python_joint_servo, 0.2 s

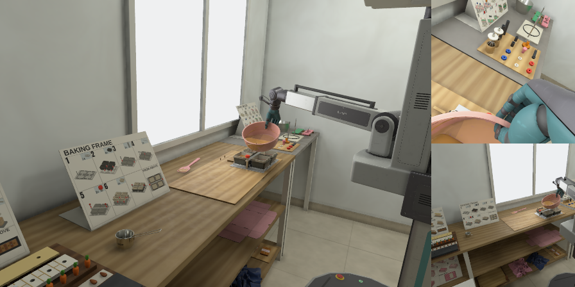R joints 10 96 169 -15 -79 74, 753 -149 216, 15 33 -93, 21 -93 -30, 3, tips 16 45 119, 21 62 121, 4 65 121, -12 61 117, -28 66 108. Torso joints 686. Base. Camera -222 1418 570, 64 -72 -25, -74 -67 4
arm.servo_j([0.179, 1.673, 0.169, -0.254, -1.373, 1.287])
arm.gripper.move(0.003)
arm.move_thumb(0.016, 0.045, 0.119)
arm.move_index(0.021, 0.062, 0.121)
arm.move_middle(0.004, 0.065, 0.121)
arm.move_ring(-0.012, 0.061, 0.117)
arm.move_little(-0.028, 0.066, 0.108)
torso.move(0.686)
base.move(0.000, 0.000, 0.000)

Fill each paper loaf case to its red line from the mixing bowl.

arm.servo_j([0.204, 1.679, 0.135, -0.244, -1.382, 1.259])
arm.gripper.move(0.000)
arm.move_thumb(0.020, 0.064, 0.109)
arm.move_index(0.020, 0.047, 0.116)
arm.move_middle(0.004, 0.054, 0.117)
arm.move_ring(-0.012, 0.056, 0.115)
